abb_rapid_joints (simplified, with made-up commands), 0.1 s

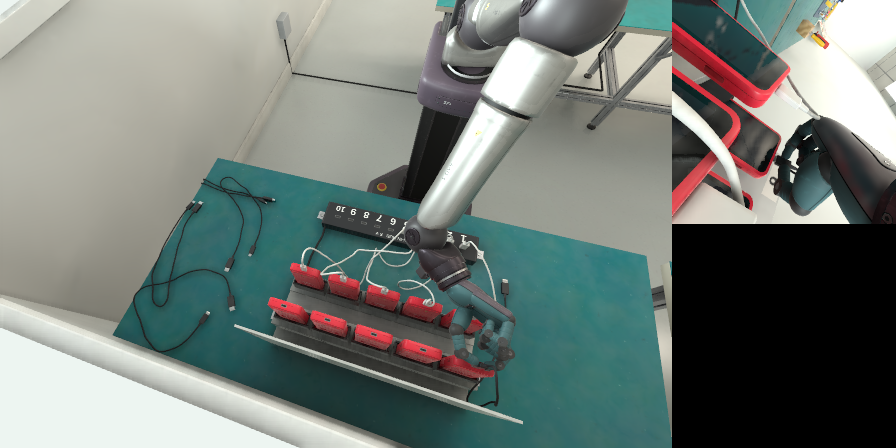R joints -9 59 -17 93 -43 -74 -61, 723 100 207, 100 7 -5, -8 100 -6, 2, tips 16 34 106, 18 57 109, 7 45 63, -10 43 56, -22 42 51. Torso joints 744. Base. Camera 793 -87 754, -42 -18 -89, -29 96 -6
MoveAbsJ [-9.1,59.2,-16.8,93.3,-42.6,-73.7,-61.4], v10, fine, tool0;
g_MoveTo 1.7;
Set_thumb [15.6,34.5,106.3];
Set_index [18.3,57.1,109.1];
Set_middle [6.7,45.2,63.1];
Set_ring [-10.1,43.4,55.6];
Set_little [-22.0,42.0,50.8];
Set_torso [744.0];
Set_base [0.0,0.0,0.0];

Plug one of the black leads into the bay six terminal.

MoveAbsJ [-7.3,61.4,-16.5,91.4,-44.9,-78.2,-61.2], v100, fine, tool0;
g_MoveTo 0.0;
Set_thumb [20.0,54.1,94.1];
Set_index [22.8,38.0,95.5];
Set_middle [6.7,45.2,63.2];
Set_ring [-10.2,43.6,55.4];
Set_little [-21.6,42.0,50.8];
Set_base [0.0,-0.2,0.0];
